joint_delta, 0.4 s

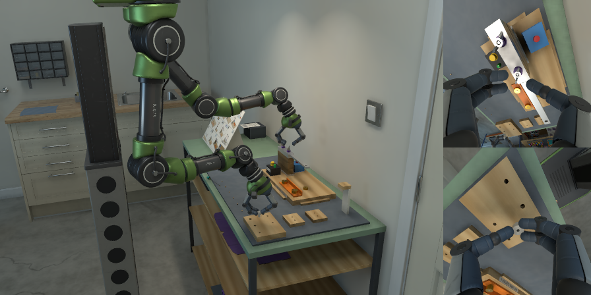R joints -17 -16 105 -32 -62 -125, 404 -173 66, 0 0 -100, -88 48 0, 8, tips 0 -14 129, 12 11 130, -12 12 131. L joints 1 30 67 21 -68 143, 693 196 180, -6 4 -100, 83 -55 -7, 26, tips 0 22 129, 12 -21 131, -12 -21 131. Torso joints 804. Base. Camera -46 -1343 778, 24 91 -34, 96 -27 -3

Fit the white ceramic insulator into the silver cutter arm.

R458651416516442461492t500503499i500498499m500497498 L500499503500499500501t500499500i500500500m500500499 B500500500
